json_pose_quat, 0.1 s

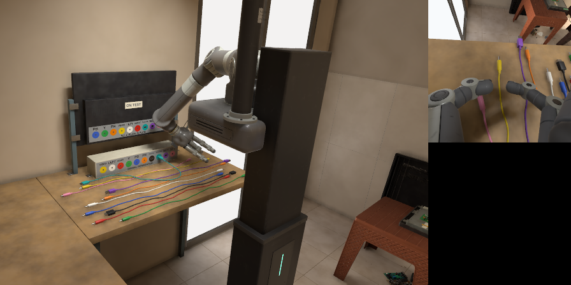R 597 -266 54, -18 -69 -70, -98 11 15, 20, tips 0 -23 158, 30 124 157, 0 21 160, -30 125 156. Base. Camera -623 775 675, 69 -65 -33, -66 -74 8
{"arm": {"position": [0.597, -0.266, 0.054], "rotation": [0.331, 0.636, -0.667, 0.203], "gripper": 0.020, "thumb": [0.000, -0.023, 0.158], "index": [0.030, 0.124, 0.157], "middle": [0.000, 0.021, 0.160], "ring": [-0.030, 0.125, 0.156]}, "base": [0.000, 0.000, 0.000]}

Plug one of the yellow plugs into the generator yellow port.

{"arm": {"position": [0.592, -0.285, 0.043], "rotation": [0.331, 0.636, -0.667, 0.204], "thumb": [0.000, -0.024, 0.158], "index": [0.030, 0.125, 0.157], "ring": [-0.030, 0.126, 0.156]}}
